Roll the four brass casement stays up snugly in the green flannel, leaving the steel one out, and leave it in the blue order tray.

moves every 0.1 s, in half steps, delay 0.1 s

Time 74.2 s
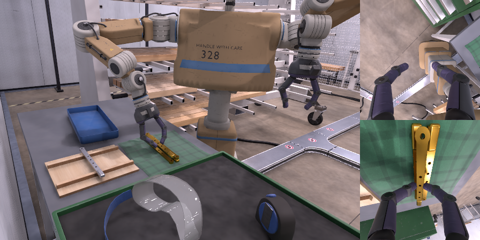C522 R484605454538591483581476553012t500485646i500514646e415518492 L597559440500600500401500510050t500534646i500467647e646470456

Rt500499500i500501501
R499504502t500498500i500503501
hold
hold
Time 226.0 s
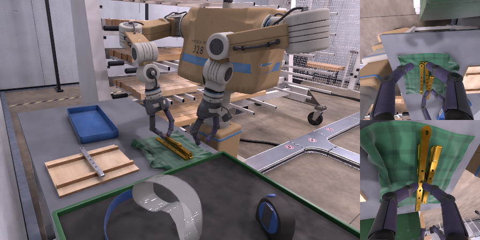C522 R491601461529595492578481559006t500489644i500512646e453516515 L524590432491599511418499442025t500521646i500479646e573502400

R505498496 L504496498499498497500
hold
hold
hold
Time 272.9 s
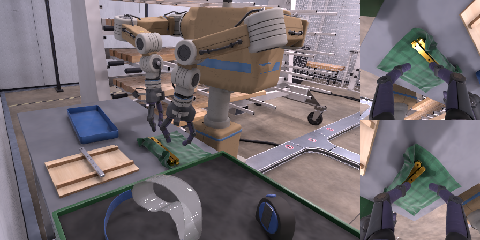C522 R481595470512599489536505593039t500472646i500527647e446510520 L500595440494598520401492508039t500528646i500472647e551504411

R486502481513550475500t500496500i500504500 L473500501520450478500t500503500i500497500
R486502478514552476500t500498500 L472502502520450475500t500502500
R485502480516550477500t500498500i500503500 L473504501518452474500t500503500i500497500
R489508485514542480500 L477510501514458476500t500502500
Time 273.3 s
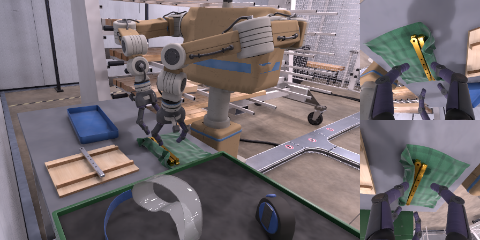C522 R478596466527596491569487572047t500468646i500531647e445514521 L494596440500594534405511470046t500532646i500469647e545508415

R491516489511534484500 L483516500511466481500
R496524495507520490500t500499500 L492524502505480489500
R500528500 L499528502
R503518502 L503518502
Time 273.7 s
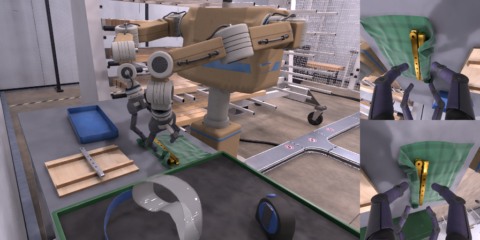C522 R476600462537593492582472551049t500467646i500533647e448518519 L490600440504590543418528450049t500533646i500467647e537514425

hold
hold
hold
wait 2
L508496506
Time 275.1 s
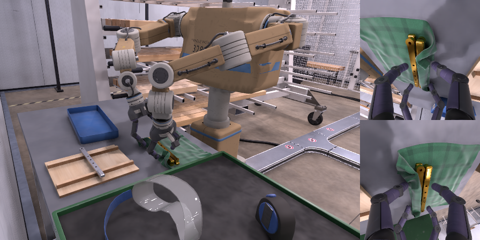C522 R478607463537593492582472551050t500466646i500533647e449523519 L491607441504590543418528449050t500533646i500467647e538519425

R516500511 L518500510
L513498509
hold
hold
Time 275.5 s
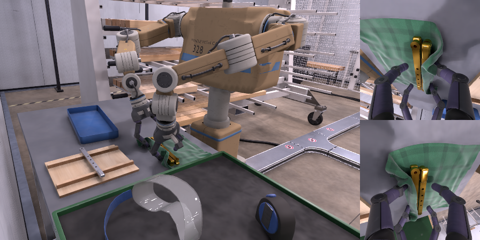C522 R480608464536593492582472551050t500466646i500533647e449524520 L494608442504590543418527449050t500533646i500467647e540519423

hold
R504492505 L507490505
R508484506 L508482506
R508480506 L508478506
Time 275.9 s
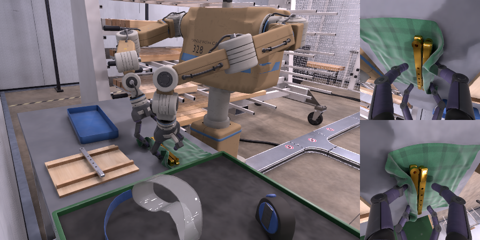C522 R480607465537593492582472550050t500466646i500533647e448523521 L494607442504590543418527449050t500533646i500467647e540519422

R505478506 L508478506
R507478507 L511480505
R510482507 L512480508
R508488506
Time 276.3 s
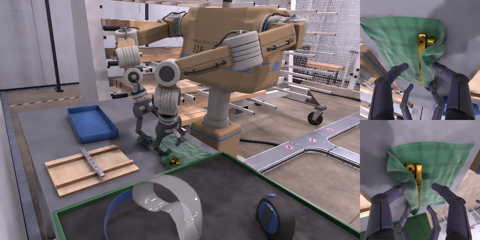C522 R481603465536593492582473551050t500466646i500533647e447522522 L495603443504590543418527449050t500534646i500467647e542516419

L505494503
hold
hold
hold
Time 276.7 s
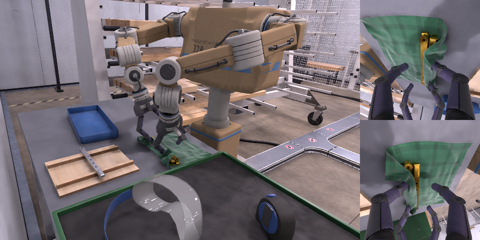C522 R482602466536593492582472550050t500466646i500533647e447521522 L496602444504590543418527449050t500534646i500467647e543516418

hold
hold
hold
R507494507 L510492507
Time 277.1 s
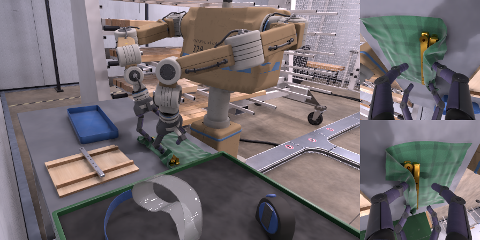C522 R482602466537593492582472551050t500466646i500533647e447521522 L496602444504590543418527449050t500534646i500467647e543516418

R515490510 L515486510
R518490512 L519486511
R520492514 L519490511
R520494514 L520494514
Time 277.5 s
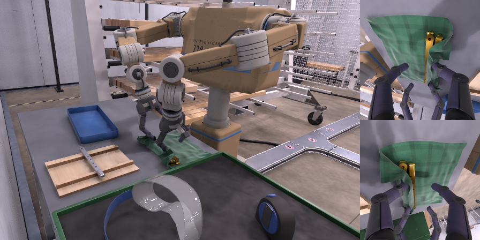C522 R485601468536593492582472551050t500466646i500533647e445522523 L499600445504590543418527449050t500534646i500467647e547515415

R518496512 L520494514
R518498512 L521496512
R518498512 L518498512
R512498508 L512500508
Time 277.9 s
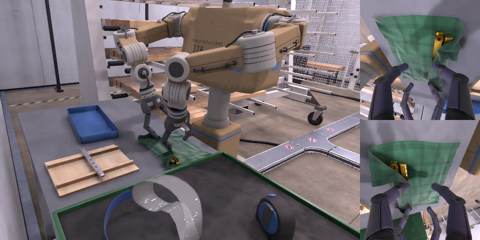C522 R488601470536593492582472550050t500466646i500533647e445523524 L502600447504590543418527449050t500534646i500467647e550516413

hold
L503498502
hold
hold
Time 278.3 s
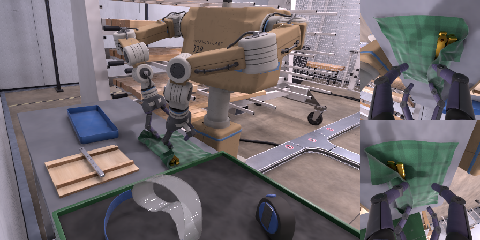C522 R489601470536593492582472551050t500466646i500533647e445523524 L503600448504590543418527449050t500534646i500467647e551516412

hold
R501498506507498505500e509484487 L503498499493502495500
R496500509512496508500e518474471 L505500493487504491500
R492500512516494511500e528468463 L507500490481506489500e465472527
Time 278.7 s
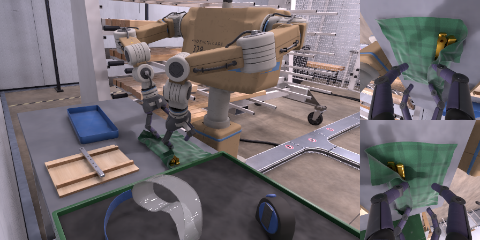C522 R489601471535594495582472550050t500466646i500533647e446522523 L503600447506592540418528449050t500534646i500467647e550516413

R491500513519494511500e534466461 L508498488479508488500e461464532
R493498514518494510500e531470466 L510498485479508488500e463472535
R491498516513496509500e524478475 L509498484482506490500e470478530
R489498516512496508500e521482480 L510498485484504491500
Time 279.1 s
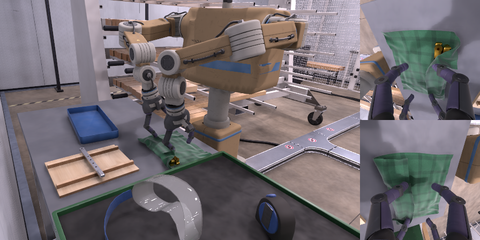C522 R486601474527596510582472550050t500466646i500533647e452514515 L505601443517595524418528450050t500534646i500467647e541509419

R491498516510496507500e519486484 L510496485486504493500
R493496517508496506500e514488487 L512496486486504493500
R494498520507498505500e506486495 L514496487488504492500
R494498520507498505500 L515498489490504493500e487492515
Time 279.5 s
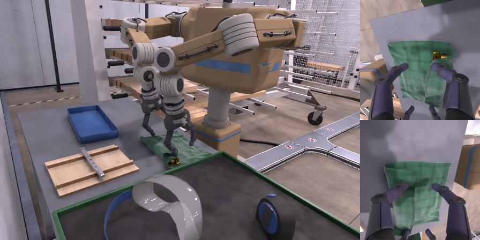C522 R484601477523596516582472551050t500466646i500533647e454512513 L507601440522596516418527449050t500534646i500467647e539507422

R498498518505498503500 L514498490491504496500e489486512
R499496512 L509496494e493492507
R501498506502500501500 L504496498498500499500e495498507
Le498504506
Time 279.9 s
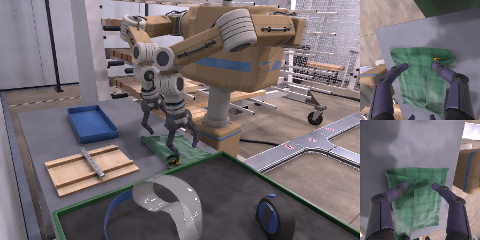C522 R483601479521596519582472551050t500466646i500533647e455510513 L509601437525596511418527449050t500534646i500467647e537505424

hold
hold
hold
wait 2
L501500503
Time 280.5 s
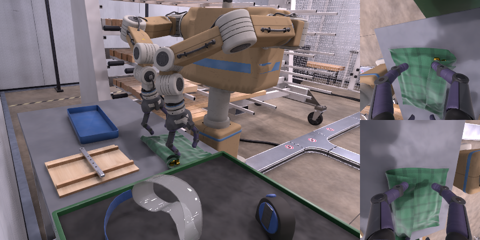C522 R483602479521596519582472550050t500466646i500533647e455510512 L509601437526596511418527449050t500534646i500467647e537505424

hold
hold
hold
R505496506 L512496496
R513496509e502488501 L526496491
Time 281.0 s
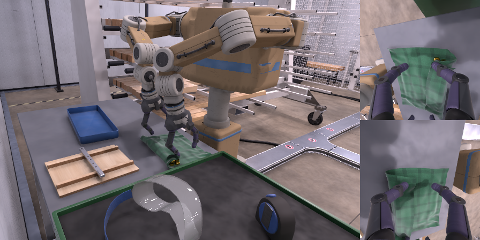C522 R483602479521596519582472550050t500466646i500533647e455510512 L509601437526596511418528449050t500534646i500467647e537505424

R519494511499500502500 L533494491499500502500
R524492514498498503500 L538492494499502502500
R534488518493490503500 L539488507499510504500
R540486520491478503500 L538486522500522510500
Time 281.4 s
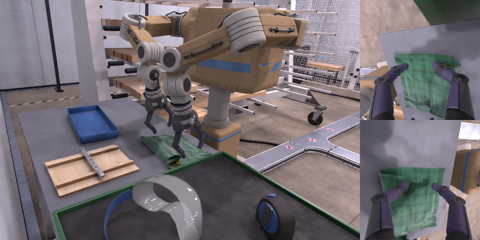C522 R488601482519597518581474552050t500466646i500533647e454508513 L516600435525596509417526450050t500534646i500467647e544503417

R536488515488462499500 L530488528505538511500
R526494511489448495500e510482492 L521494526510550510500
R520498509488442492500 L513498526512554508500
R519498508488444492500 L510498524510554507500
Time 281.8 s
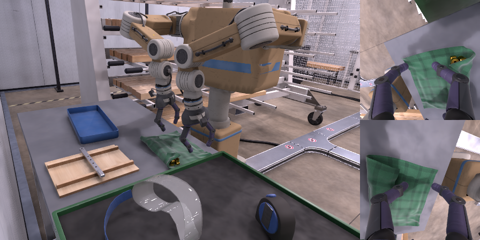C522 R494599484515598515565479573050t500466646i500533647e455506512 L521599440519598507406521474050t500534646i500467647e548501414

R517498507487444494500e504498498 L507498525509554508500
R517498507487442494500 L509498526510556510500
R519498508489444495500 L509498526510556507500
R519498508489444495500 L509500526510554507500
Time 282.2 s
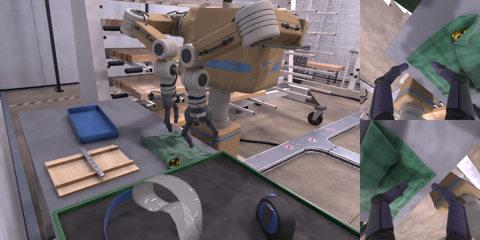C522 R498599485514598513526484595050t500466646i500533647e456504511 L523599445516598507403514517050t500534646i500467647e548500414

R519498508487442494500 L509500526509556508500
R516500509489444495500 L510498524506556509500
R517500507489442495500 L509498526506556509500e494486505
R517498507489444495500 L509498526507554507500
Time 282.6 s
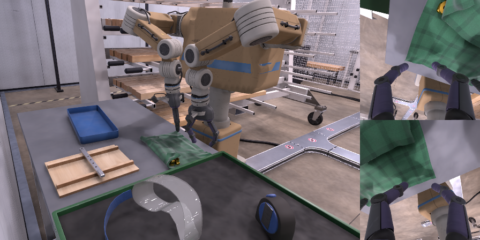C522 R501600486513599511483492598050t500466646i500533647e458502510 L525599450513599507418507556050t500534646i500467647e547499415

R514498507491452496500 L507498522505548506500
R512498508492462497500 L505498518504538505500
R509498504497478498500 L504498512503522502500
R503498502498492499500 L501498506502506501500
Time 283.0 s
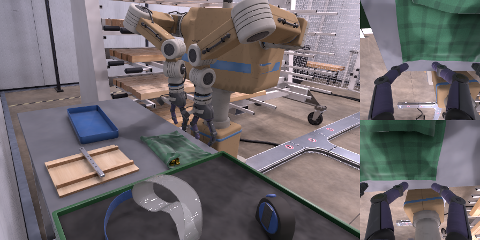C522 R505600487513599509447500585050t500466646i500533647e460500509 L526600455510599506445500583050t500534646i500467647e545497416

L502498501
hold
hold
hold
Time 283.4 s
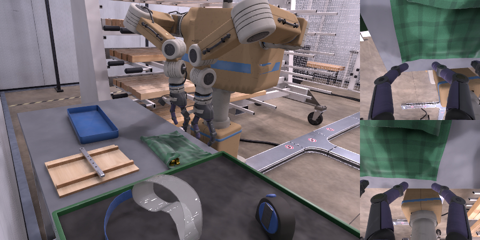C522 R505600487513599508445500584050t500466646i500533647e460500509 L526600455510599507445500584050t500534646i500467647e545497416

hold
L499496502
hold
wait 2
R502512504500502500500 L501514503
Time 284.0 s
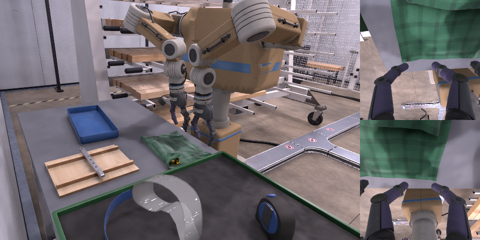C522 R505600487513599508445500584050t500466646i500533647e460500509 L526600455510599507445500584050t500534646i500467647e545497416

R502528504500504500500 L502530504500498500500
R501538503500504500500 L502536504
R501538503 L501536503499498502500
R502530501 L501532503
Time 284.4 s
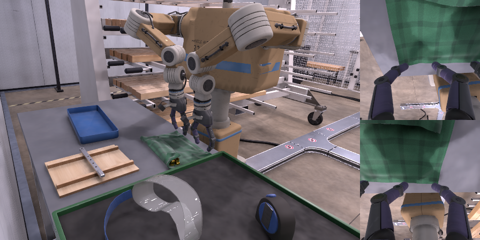C522 R505608488514599509447500585050t500466646i500533647e461506508 L526607455510599507444500583050t500534646i500467647e544503417

R501524503 L502524504
R501512503 L502510504500500500500
L501502503
hold
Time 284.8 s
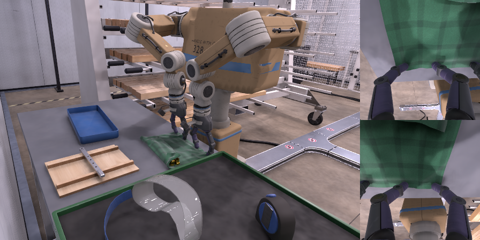C522 R505610488513599509447500585050t500466646i500533646e461508508 L526610455510599507444500583050t500534646i500467646e543506417

hold
R501500503 L502500501
R501498503t500504501i500496501 Lt500495500i500505501
hold
Rt500505500i500495500 Lt500495500
Rt500506500i500495500 L501500503t500495500i500505500
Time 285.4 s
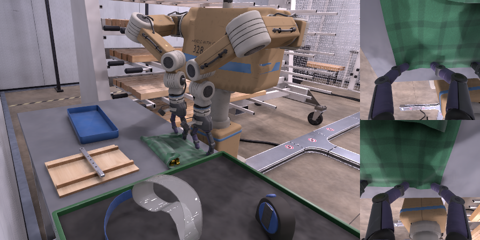C522 R505610487513599508447500585046t500468647i500531647e461508508 L526610455510599507444500583045t500530646i500468647e544506417

Rt500506499i500495500 Lt500494500i500505500
Rt500506499i500495500 Li500505500
Rt500506499i500495500 Lt500494499i500505500
Rt500505500i500495500 Lt500493499i500505500
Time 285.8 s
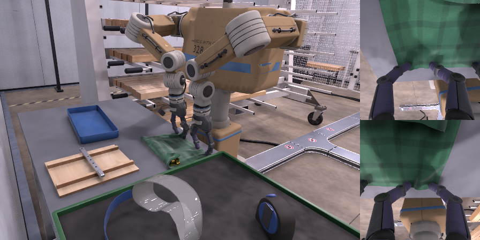C522 R505610488514599508447500585034t500475646i500525646e461508508 L526610455510599507444500583036t500526647i500473646e544506417

Rt500504500i500495500 Lt500494499i500505500
Rt500505500i500495500 Lt500494500i500505500
Rt500505500i500496500 Li500504500
Rt500505500i500496500 Lt500499499i500504500
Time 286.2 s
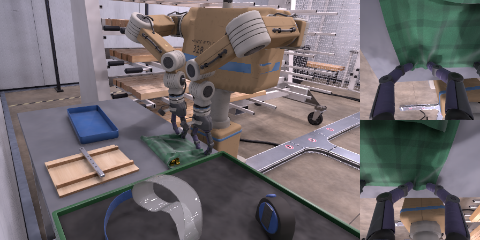C522 R505610487514599508447500585027t500477646i500520646e461508508 L525610455510599507444499583029t500523647i500478646e544506417

Rt500501499i500496500 Lt500500499i500504500
Rt500500499i500496500 Li500504500
Ri500496500 Li500504501
Ri500496500 Lt500499500i500504501
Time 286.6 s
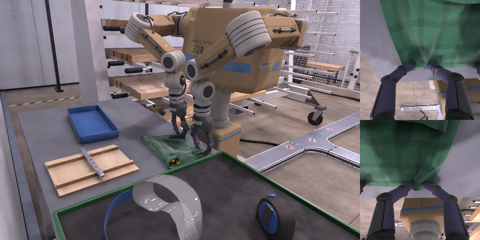C522 R505610487514599508447500585023t500477646i500516646e461508508 L526610455510599507444499583026t500524646i500482646e544506417

Ri500496500 Li500504501
Rt500501500i500496500 Li500505500
Ri500496500 Li500505500
Ri500496500 Li500505500
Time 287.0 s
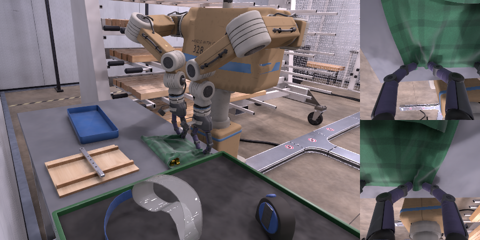C522 R505610487514599508447500585018t500476646i500511646e461508508 L526610455510599507444500583021t500525646i500487646e544506417

Rt500504499i500495498 Li500505500
Rt500514495i500483491 Li500504500
Rt500523491i500472483 Li500504500
Rt500523490i500472482 Li500504501
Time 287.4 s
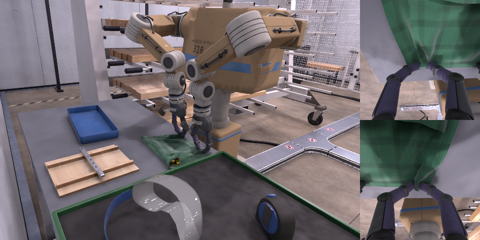C522 R505611488514599508447500585000t500484644i500501642e461509508 L526610455510599507444499583016t500525646i500492646e544506417

Ri500476485 Li500504501
Li500505500
Li500505500
Rt500520491i500476484 Lt500490497i500512494
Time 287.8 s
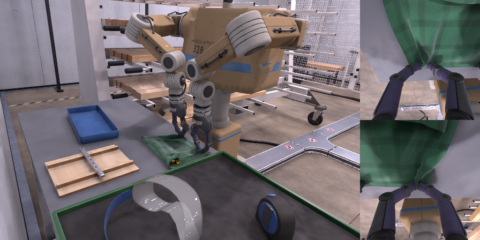C522 R505611488513599508447500585000t500484644i500500642e461509508 L526610455510599507444499583010t500525646i500498646e544506417

Lt500480493i500523486
Lt500473488i500530477
Li500525481
Ri500475484 Lt500477490i500525481
hold
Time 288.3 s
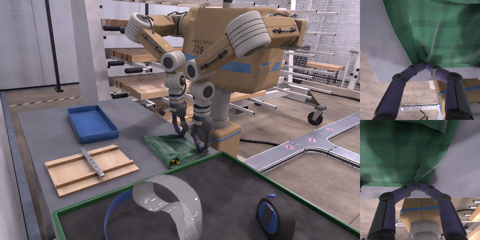C522 R505610488513599508447500585000t500484644i500500643e461508508 L526611455510599507444500583000t500519645i500505643e544506417

hold
Rt500521490
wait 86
R494484498499500502500 L492484497500502500500
R485470494497500505500 L484470491500504500500
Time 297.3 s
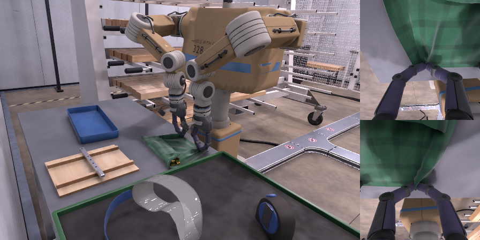C522 R504609487513599508447500585000t500484645i500500643e461507508 L525609454510599507445499583000t500519645i500504643e544505417

R480462491497500505500i500475483 L477462487500506500500
R477460487499500504500 L473458486
R471458485499500504500 L470456484499502502500
R465456481 L466454482
